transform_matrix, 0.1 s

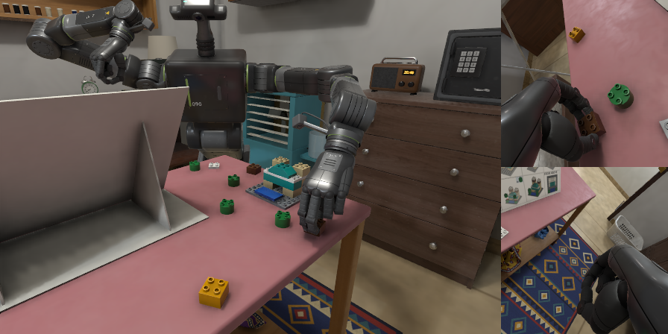R 357 -240 233, 0 0 -100, 87 -50 0, 0, tips 16 42 104, 19 51 106, 7 44 65, -10 42 58, -22 41 52. L 745 308 22, 0 0 -100, -84 54 0, 25, tips 15 -25 124, 24 -66 126, 6 -66 125, -9 -41 58, -21 -41 53. Base. Camera 1223 198 317, -93 -3 -36, -3 100 0
right matrix: 0.500 0.866 -0.004 0.357 0.866 -0.500 0.001 -0.240 -0.001 -0.004 -1.000 0.233; gripper: 0.000; thumb: 0.016 0.042 0.104; index: 0.019 0.051 0.106; middle: 0.007 0.044 0.065; ring: -0.010 0.042 0.058; little: -0.022 0.041 0.052
left matrix: -0.535 -0.845 -0.001 0.745 -0.845 0.535 0.004 0.308 -0.002 0.003 -1.000 0.022; gripper: 0.025; thumb: 0.015 -0.025 0.124; index: 0.024 -0.066 0.126; middle: 0.006 -0.066 0.125; ring: -0.009 -0.041 0.058; little: -0.021 -0.041 0.053
base: 0.000 0.000 0.000

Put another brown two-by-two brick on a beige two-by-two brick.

right thumb: 0.018 0.043 0.103; index: 0.020 0.050 0.105; middle: 0.007 0.044 0.062; ring: -0.010 0.043 0.056; little: -0.022 0.042 0.050
left matrix: -0.535 -0.845 -0.001 0.739 -0.845 0.535 0.004 0.308 -0.003 0.003 -1.000 0.038; gripper: 0.011; thumb: 0.019 -0.061 0.110; index: 0.021 -0.047 0.119; middle: 0.005 -0.048 0.118; ring: -0.009 -0.041 0.057; little: -0.021 -0.041 0.052
